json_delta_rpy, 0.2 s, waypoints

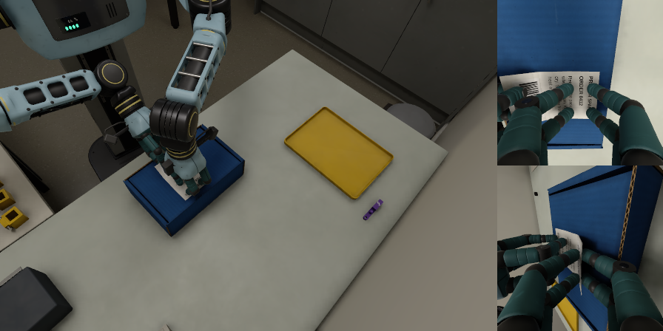R 487 -20 95, 76 12 -63, -62 -10 -77, 0, tips 19 -7 130, 19 7 131, -19 7 130, -19 -8 130. L 565 -9 90, 2 1 -100, 99 16 2, 16, tips 19 16 131, 19 -16 131, -19 -16 131, -19 16 131. Base. Camera 894 -133 739, -38 35 -86, 60 80 6

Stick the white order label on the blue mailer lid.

{"right": {"position": {"x": 1.3, "y": 0.5, "z": 4.0}, "rotation": {"roll": -0.1, "pitch": 0.1, "yaw": 0.1}, "thumb": {"thumb_x": 0.0, "thumb_y": -2.0, "thumb_z": 0.0}, "index": {"index_x": 0.0, "index_y": 2.0, "index_z": 0.0}, "middle": {"middle_x": 0.0, "middle_y": 2.5, "middle_z": 0.0}, "ring": {"ring_x": 0.0, "ring_y": -2.0, "ring_z": 0.0}}, "left": {"position": {"x": 0.1, "y": 0.0, "z": -10.6}, "rotation": {"roll": -0.2, "pitch": 0.3, "yaw": -0.3}, "grip": 0.17, "thumb": {"thumb_x": 0.0, "thumb_y": 1.2, "thumb_z": 0.3}, "index": {"index_x": 0.0, "index_y": -3.0, "index_z": 1.0}, "middle": {"middle_x": 0.0, "middle_y": -1.9, "middle_z": 0.9}, "ring": {"ring_x": 0.0, "ring_y": 0.3, "ring_z": -0.3}}}
